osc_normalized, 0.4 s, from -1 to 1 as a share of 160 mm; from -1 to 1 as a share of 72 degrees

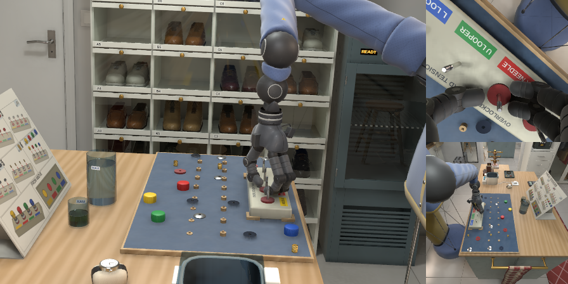R 523 -115 46, 0 0 -100, -63 78 0, 31, tips 0 -28 158, 15 26 160, -15 26 160. Camera 563 1376 610, 6 -96 -29, -100 -8 4

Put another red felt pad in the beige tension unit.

[0.017, -0.010, 0.187, 0.000, 0.000, 0.000, 0.57, 0.000, 0.000, 0.000, 0.000, 0.006, 0.000, 0.000, 0.000, 0.000]
